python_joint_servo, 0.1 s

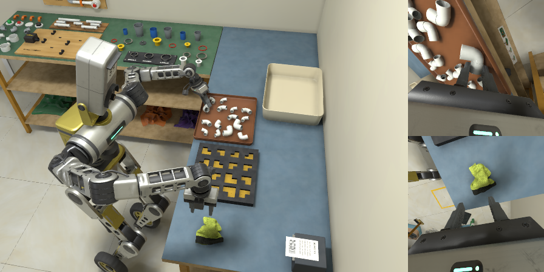R joints 118 17 -119 69 -58 83 -62, 533 -110 184, 0 0 -100, 97 26 0, 55. L joints 119 137 -112 112 -97 71 -145, 232 562 31, 48 -2 -88, -75 51 -42, 27. Torso joints 360. Base. Camera 855 -704 1292, -31 61 -73, 90 44 -2
right.servo_j([2.052, 0.297, -2.076, 1.199, -1.011, 1.440, -1.084])
right.gripper.move(0.055)
left.servo_j([2.085, 2.394, -1.951, 1.947, -1.700, 1.237, -2.532])
left.gripper.move(0.027)
torso.move(0.360)
base.move(0.000, 0.000, 0.000)

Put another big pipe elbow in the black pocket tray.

left.servo_j([2.077, 2.389, -1.932, 1.953, -1.692, 1.249, -2.525])
left.gripper.move(0.000)
